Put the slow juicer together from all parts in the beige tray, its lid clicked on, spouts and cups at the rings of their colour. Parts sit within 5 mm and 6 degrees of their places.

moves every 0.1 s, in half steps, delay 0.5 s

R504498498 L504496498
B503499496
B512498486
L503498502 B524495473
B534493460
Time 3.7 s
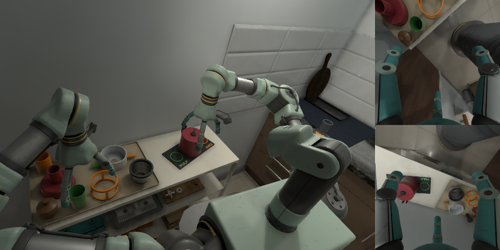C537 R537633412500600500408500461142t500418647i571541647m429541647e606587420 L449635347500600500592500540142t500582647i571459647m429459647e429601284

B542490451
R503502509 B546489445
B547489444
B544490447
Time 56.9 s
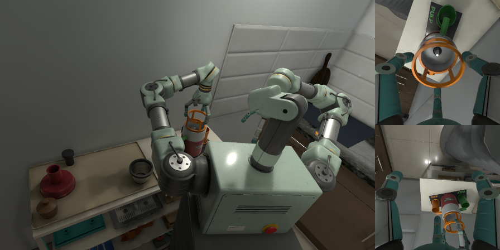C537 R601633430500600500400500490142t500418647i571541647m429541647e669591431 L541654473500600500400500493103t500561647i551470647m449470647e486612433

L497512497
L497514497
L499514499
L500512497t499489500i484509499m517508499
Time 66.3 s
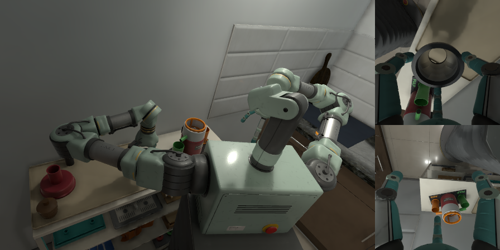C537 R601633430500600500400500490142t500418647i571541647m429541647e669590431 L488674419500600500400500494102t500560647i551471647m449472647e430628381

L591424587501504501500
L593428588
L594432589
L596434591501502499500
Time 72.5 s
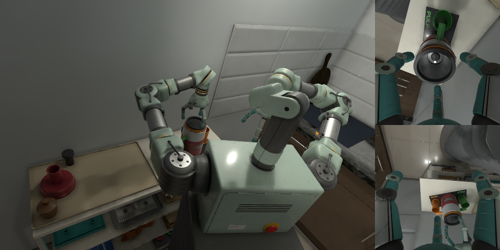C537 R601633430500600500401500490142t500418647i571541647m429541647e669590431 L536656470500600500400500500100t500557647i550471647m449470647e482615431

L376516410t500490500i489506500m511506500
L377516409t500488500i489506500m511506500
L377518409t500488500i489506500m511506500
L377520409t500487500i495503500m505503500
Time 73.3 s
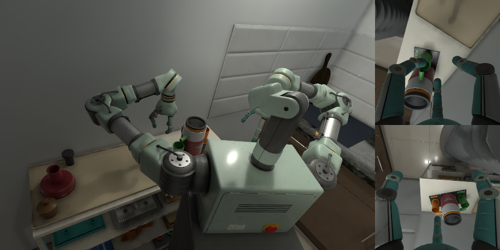C537 R601633430500600500400500490142t500418647i571541647m429541647e669590431 L496658442500600501400500500050t500538647i526485647m473484647e441617401

L381524407t500493498i495503498m504503498
L381526404t500499501i504498501m496498501e471502343
L384526404t500500501i500500501m501501500
L386526403t500497499i496503498m506503498
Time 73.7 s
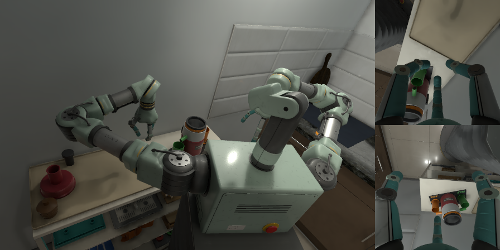C537 R601633430500600500401500490142t500418647i571541647m429541647e669590431 L476662428500600500400500500034t500529646i519489646m480488646e429619378

L387524401t500499500i500500501m501500500
L388526400i504498501m496498501
L391526397m494497502
L392528396t500501501e526482377
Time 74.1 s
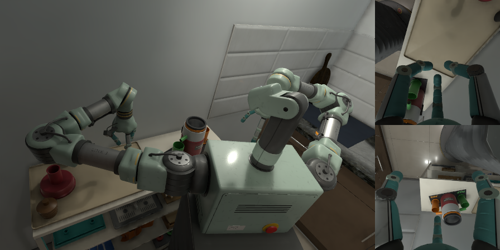C537 R601633430500600500400500490142t500418647i571541647m429541647e669591431 L458666414500600500400500500029t500525646i518489645m481489645e423618353

L394526394
L396528391
L399530388
L400530387
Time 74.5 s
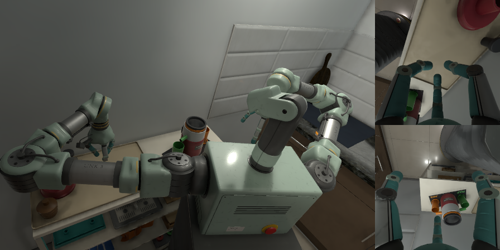C537 R601632430500600500401500490142t500418647i571541647m429541647e669591431 L440671398500600500400500500030t500524646i520489646m480489646e425615329

L406530386
L413530390e533494438
L428528407e525498455
L446526426e518502468
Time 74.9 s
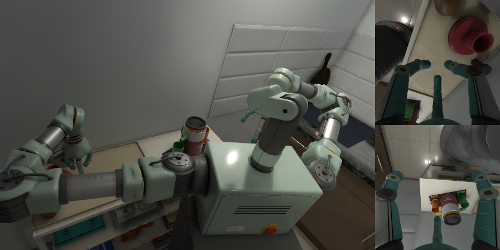C537 R601632430500600500400500490142t500418647i571541647m429541647e669591431 L425675384500600500400500500033t500525647i521488646m479488646e428613316

L467516453e509504484
L485508475
hold
hold
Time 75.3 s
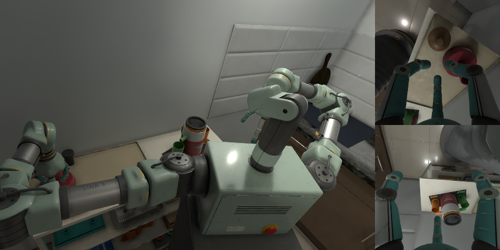C537 R601633430500600500400500490142t500418647i571541647m429541647e669591431 L409681365500600500400500500033t500525647i521488646m479488646e435611301

hold
hold
hold
L504496498
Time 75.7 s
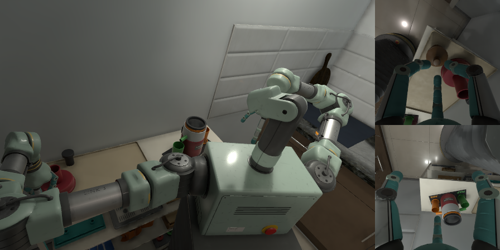C537 R601632430500600500400500490142t500418647i571541647m429541647e669591431 L404683360500600500400500500033t500525647i521488646m479488646e437611298

hold
L506496500
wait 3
L501516499
L501534499t500496500i497502500m503501500
L501550499t500495500i496502500m504502500
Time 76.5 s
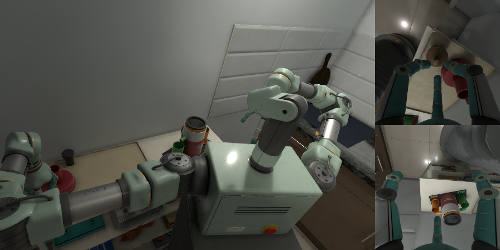C537 R601633430500600500401500490142t500418647i571541647m429541647e669591431 L405683360500600500400500500033t500525647i521488646m479488646e437611298

L503552497t500495500i496502500
L503538497t500495500i496502500m504502500
Lt500495500i496502500m504502500
Lt500495500i496502500
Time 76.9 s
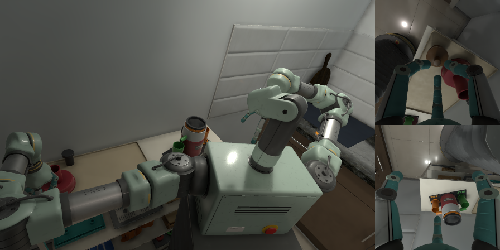C537 R601633430500600500400500490142t500418647i571541647m429541647e669591431 L405685360500600500400500500032t500524647i521488646m479488646e437612298

Lt500495500i496502500m504502500
Lt500500499i500500499m504502500
Lt500498499i499501499m500501500
Lt500493497i492505496m507504496
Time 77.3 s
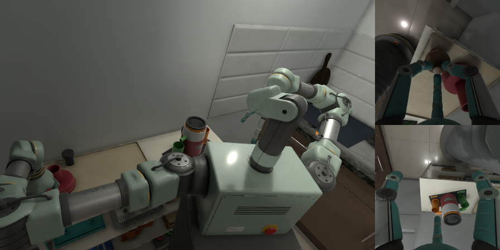C537 R601633430500600500401500490142t500418647i571541647m429541647e669591431 L405692360500600500400500500022t500518647i517490647m483490646e436614299

L501498499t500488495i486509493m512507493
Li486508493m513507493
hold
L503494500i487508493
L504474501
L512450508e501492499
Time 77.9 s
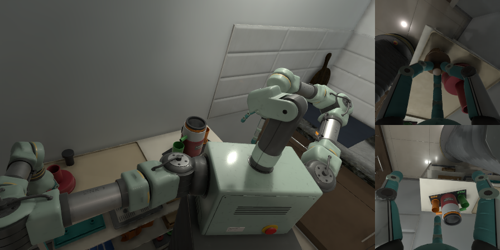C537 R601633430500600500400500490142t500418647i571541647m429541647e669591431 L405693360500600500400500500014t500514646i514492646m487492646e436614299

L534430525
L557418550
L581420572t500488494i485509492m514508492
L596424585t500487493i484510490m516509490
L602432593t500485492i482511489m518510489
L605436596e464508575
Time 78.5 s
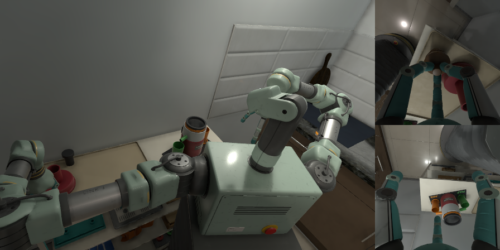C537 R600633430500600500401500490142t500418647i571541647m429541647e669591431 L405690360500600500400500500014t500514646i514492646m487492646e436613299

L607442599
L607444599t500486493
L609446600
L609448603
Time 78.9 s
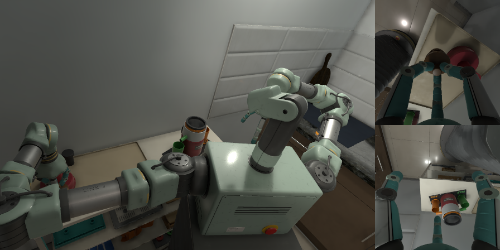C537 R601633430500600500400500490142t500418647i571541647m429541647e669591431 L415678370500600500400500500014t500514646i514492646m487492646e434611302

L609452603
L609452603
L610454602
L612454603
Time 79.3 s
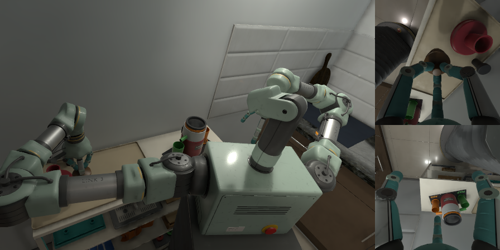C537 R601633430500600500400500490142t500418647i571541647m429541647e669591431 L433668387500600500400500500014t500514646i514492646m487492646e427613320

Re499502501 L613454601e517514682
L613454601
L615454600
L615456600e556478663
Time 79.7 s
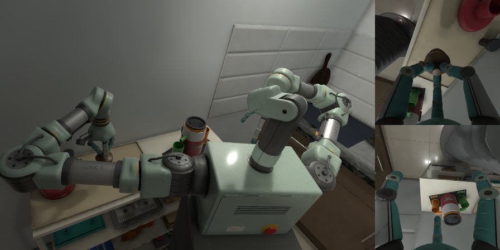C537 R601633430500600500400500490142t500418647i571541647m429541647e669591431 L448662402500600500400500500014t500514646i514492646m487492646e423616337

L617458597e566468653
L617458597e574456641
L619458593e582454632
L619458593
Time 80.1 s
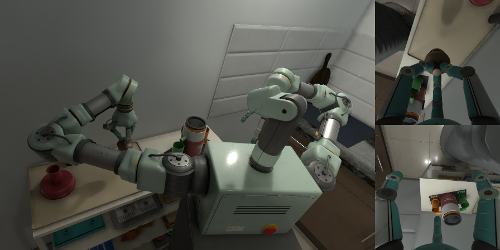C537 R601633430500600500401500490142t500418647i571541647m429541647e669591431 L465656418500600500400500500014t500514646i514492646m487492646e425619365

L623460591
L624462590
L627464587
L627466584e619456593
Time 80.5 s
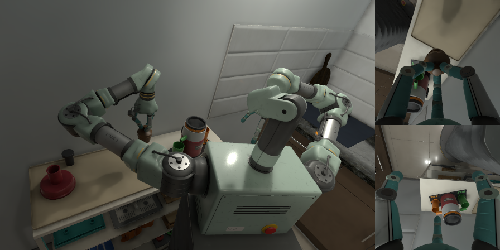C537 R601633430500600500400500490142t500418647i571541647m429541647e669591431 L482650434500600500400500500014t500514646i514492646m487492646e434615390

L629470581
L631472579
L630480574
L626490567
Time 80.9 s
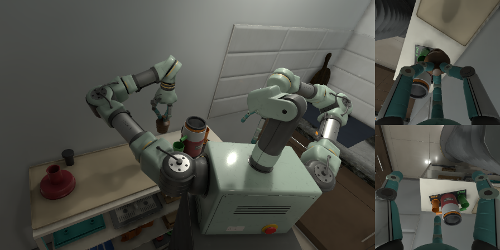C537 R601633430500600500400500490142t500418647i571541647m429541647e669591431 L501644449500600500400500500014t500514646i514492646m487492646e449608409

L604506552
L578516536
L545516519
L520510508
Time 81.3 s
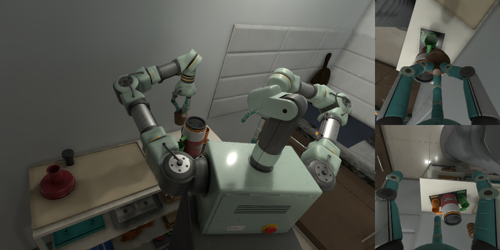C537 R601633430500600500400500490142t500418647i571541647m429541647e669591431 L523639464500600499400500500014t500514646i514492646m487492646e473600425

hold
hold
hold
hold
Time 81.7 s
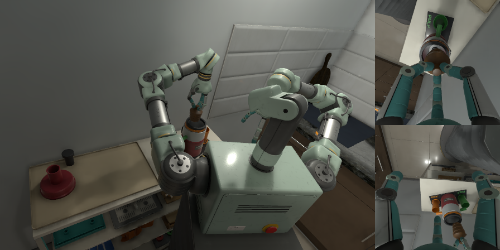C537 R601633430500600500401500490142t500418647i571541647m429541647e669591431 L540640473499600500400499500014t500514646i514492646m487492646e487600431

hold
hold
L497496497
L496496496m518511488
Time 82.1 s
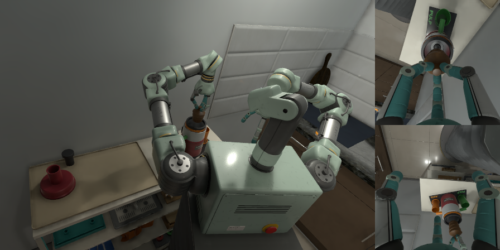C537 R601633430500600500401500490142t500418647i571541647m429541647e669591431 L541641474500600500400500500014t500514646i514492646m487492646e488601432

hold
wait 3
L498518496
L497540497
L497556497
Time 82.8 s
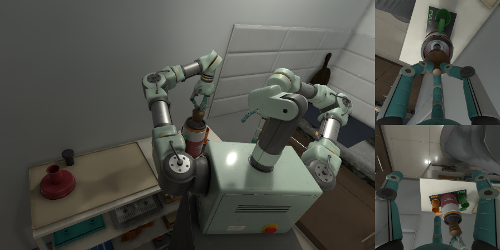C537 R601633430500600500400500490142t500418647i571541647m429541647e669591431 L541641474500600500400500500013t500514646i514492646m487492646e487601432

L497560497
L498550496
L498542496
L500534497
L500534497
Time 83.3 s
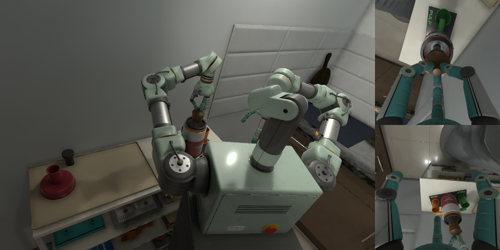C537 R601633430500600500400500490142t500418647i571541647m429541647e669591431 L541645474500600500400500500013t500514646i514492646m487492646e487605432

L500538497
L498540496
L499538499
L499532499
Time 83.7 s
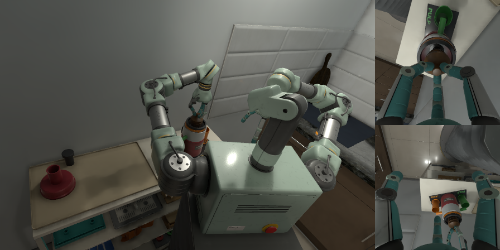C537 R601633430500600500400500490142t500418647i571541647m429541647e669591431 L540652473500600500400500500013t500514646i514492646m487492646e486609432

hold
hold
hold
hold
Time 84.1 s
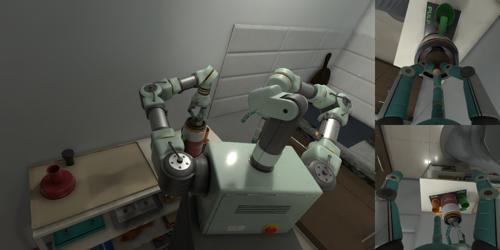C537 R601633430500600500401500490142t500418647i571541647m429541647e669591431 L541659473500600500400500500013t500514646i514492646m487492646e485615433

hold
L500498497t500493497i491506496m509505495
Lt500501500i499500500m501500500
Lt500502500i501499500m499499500
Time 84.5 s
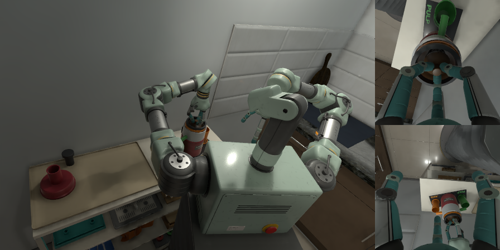C537 R601633430500600500400500490142t500418647i571541647m429541647e669591431 L541663473500600500400500500013t500514646i514492646m487492646e485617433

Lt500503500i502499500m498499500
L497500497t500503499i503498499m497498499
Lt500506500i505497500m495497500
Li505497500
Li502499501m497499501
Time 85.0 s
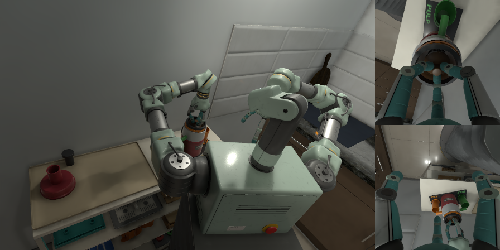C537 R601633430500600500401500490142t500418647i571541647m429541647e669591431 L541663473500600500400500500016t500515647i515491647m486492646e485617433

Lt500502500
hold
hold
hold
